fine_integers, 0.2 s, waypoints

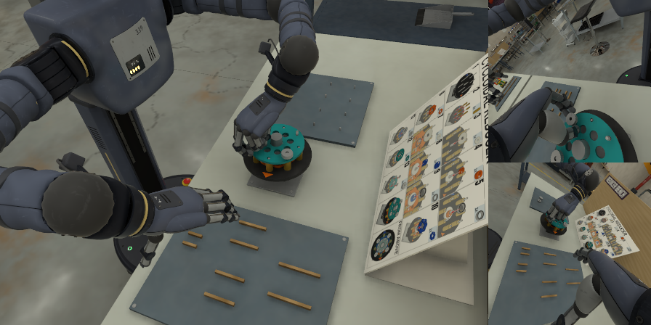R 539 -361 191, 0 0 -100, 34 94 0, 96, tips 15 -26 115, 21 119 115, 4 121 117, -12 121 113, -28 117 92. L 493 -71 114, 0 2 -100, 52 86 2, 24, tips 16 -27 124, 24 -65 125, 6 -66 125, -10 -41 57, -22 -41 52. Base. Camera 830 -571 707, -41 55 -73, 85 51 -9
53909,-36059,19121,5460,30933,16,9600,1511,-2634,11476,2137,11937,11519,401,12051,11661,-1203,12060,11277,-2824,11716,9197,49348,-7070,11361,-8439,-30258,-280,2383,1556,-2685,12440,2427,-6523,12523,612,-6612,12489,-975,-4120,5697,-2176,-4129,5151,0,0,0

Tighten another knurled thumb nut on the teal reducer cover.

53887,-36045,19197,5459,30924,15,9600,1492,-2590,11455,2134,11940,11515,403,12018,11651,-1199,12063,11272,-2800,11722,9188,49325,-7088,11466,-1191,-31402,-129,2413,1559,-2712,12430,2421,-6524,12519,612,-6585,12484,-987,-4100,5704,-2130,-4089,5181,-5,-1,-4
